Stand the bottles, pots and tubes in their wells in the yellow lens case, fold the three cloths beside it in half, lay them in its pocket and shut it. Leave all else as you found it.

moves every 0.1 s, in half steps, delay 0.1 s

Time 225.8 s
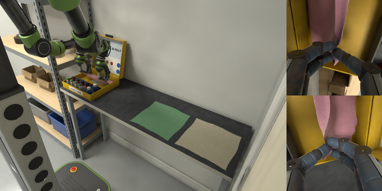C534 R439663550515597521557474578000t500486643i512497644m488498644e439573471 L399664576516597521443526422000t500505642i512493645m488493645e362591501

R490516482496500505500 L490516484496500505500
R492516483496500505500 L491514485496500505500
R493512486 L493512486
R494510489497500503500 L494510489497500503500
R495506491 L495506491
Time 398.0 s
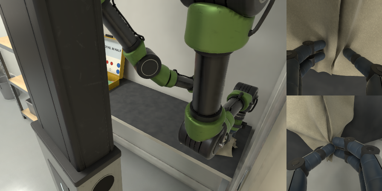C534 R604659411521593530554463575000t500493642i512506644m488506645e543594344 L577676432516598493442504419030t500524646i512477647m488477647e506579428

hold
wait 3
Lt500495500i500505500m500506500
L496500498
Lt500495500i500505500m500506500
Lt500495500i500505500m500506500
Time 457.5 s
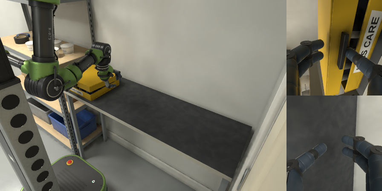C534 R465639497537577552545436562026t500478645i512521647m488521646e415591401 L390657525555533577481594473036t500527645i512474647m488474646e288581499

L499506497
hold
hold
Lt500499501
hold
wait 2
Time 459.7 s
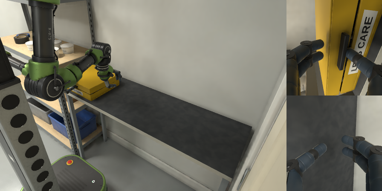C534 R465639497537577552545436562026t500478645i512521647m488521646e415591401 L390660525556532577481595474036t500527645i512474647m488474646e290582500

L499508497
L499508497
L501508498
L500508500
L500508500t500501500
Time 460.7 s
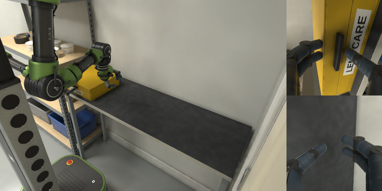C534 R465639497537577552545436562026t500478645i512521647m488521646e415591401 L390663525556531577481595475038t500527645i512472647m488473646e291583500

L500506500m500502500
L500506500m500503500
L500500500500500500500i500504499m500504500
Li500505499m500505500
Li500506499
Lm500506499
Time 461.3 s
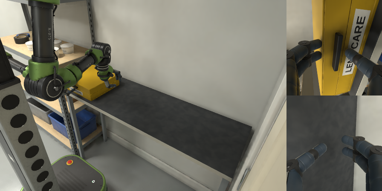C534 R465639497537577552545436562026t500478645i512521647m488521646e415591401 L390664525556531577482595475039t500527645i512472647m488472647e291583500

Li500506499
hold
L500500500500500500500i500506499m500506499
hold
Li500506499
Li500506499
hold
Rt500492500i500508500m500508500 Lt500508500i500497499m500497499
Rt500484500i500516500m500516500 L499502497t500516501i500486500m500486500
Rt500477500i500523500m500523500 Lt500520500i500477499m500477499
Rt500480500i500520500m500520500 Li500481500
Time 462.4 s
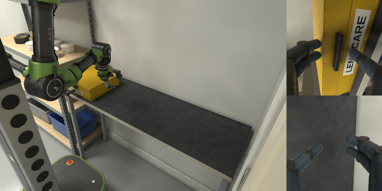C534 R465640497537577552545436562047t500467646i512531647m488531647e415591401 L390664525556531577482595475056t500538646i512466647m488466647e291583500

Rm500513500 Li500490500m500490500
Lt500503500
hold
Lm500501500
L498500499499500502500
L497498497
L494496493497500501500
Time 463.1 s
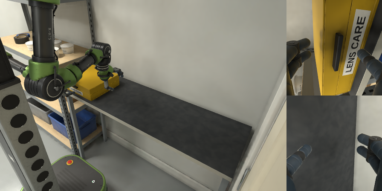C534 R465639497537577552545436562080t500451645i512548647m488548647e415591401 L390664525556531577482595475081t500549645i512451647m488452647e291583500

L491494487497500501500
L488492483497500501500
L484492477497500503500
L482492476496500505500
L481492474494500504500
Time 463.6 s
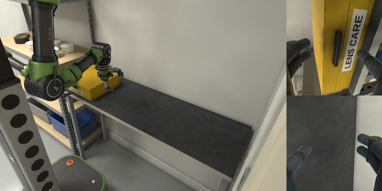C534 R465639497537577552545436562080t500451645i512548647m488548647e415591401 L388663522555533576481594473081t500549645i512451647m488452647e291582505

L480488476493500506500
L481484478490500507500
L484476482490500508500
L487468485487500509500
L486460487484500510500
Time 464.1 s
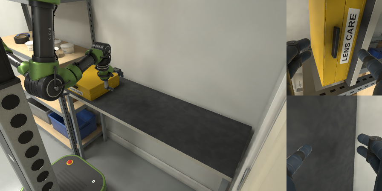C534 R465640497537577552545436562080t500451645i512548647m488548647e415591401 L384660518554540574477592468081t500549645i512451647m488452647e290580512

L487456490483500512500
L489454491483500512500
L490454493483500512500
L493454497484500510500
L495456502486500511500
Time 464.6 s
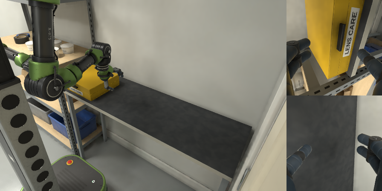C534 R465639497537577552545436562080t500451645i512548647m488548647e415591401 L382652516550552569470585458081t500549645i512451647m488452646e283576508

L498454505487500509500
L499454508487500509500
L498454510487500509500
L499454511490500508500
L499456511490500508500
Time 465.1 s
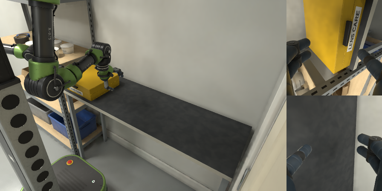C534 R465639497537577552545436562080t500451645i512548647m488548647e415591401 L381643517546562563464578449081t500549645i512451647m488452646e278574494

L500460509490500507500
L500466509490500507500
L499474506
L500484504
L501490503499500502500
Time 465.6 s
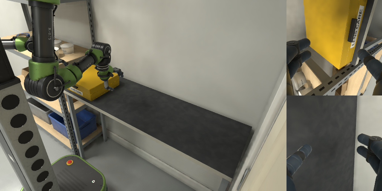C534 R465639497537577552545436562080t500451645i512548647m488548647e415591401 L380636518543569558460573444081t500549645i512451647m488452646e279574481

hold
L500498500
hold
hold
hold
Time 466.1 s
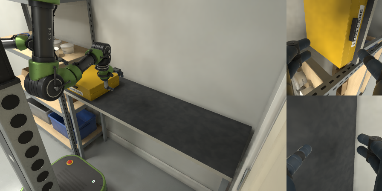C534 R465639497537577552545436562080t500451645i512548647m488548647e415591401 L380634519542569558459572444081t500549645i512451647m488452646e280575480

hold
hold
hold
hold
hold
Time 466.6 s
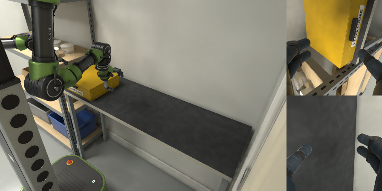C534 R465639497537577552545436562080t500451645i512548647m488548647e415591401 L380634519542569558459572444081t500549645i512451647m488452647e280575481

done
